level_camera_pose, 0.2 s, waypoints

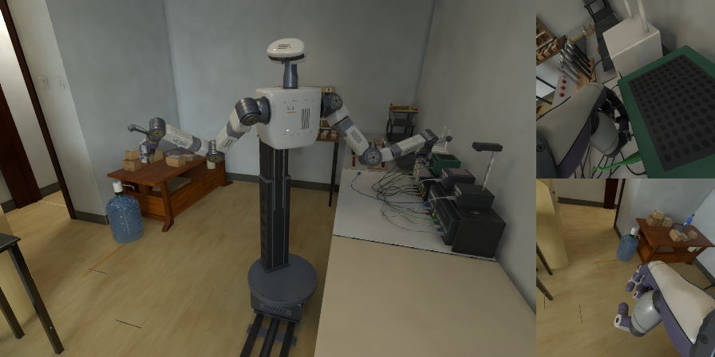R -623 435 1252, -28 94 -18, -54 0 84, 11, tips 17 28 106, 17 66 108, 7 43 74, -10 40 66, -21 39 59. L 915 539 1460, 21 98 -6, -26 -1 -96, 0, tips 14 -39 105, 18 -58 108, 7 -45 63, -10 -43 56, -22 -42 51. Base. Camera 719, 0 39 92, 100 1 0
R344609563472594482446500584011t500500500i500500500m500500500r500500500l500500500 L729635615521598494474499404000t500500500i500500500m500500500r500500500l500500500 B500500500

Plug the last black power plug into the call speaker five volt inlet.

R345608563472594482446500584012m500500499 L731635614521598494473500404000t509472477i508531473m500499499 B500500499
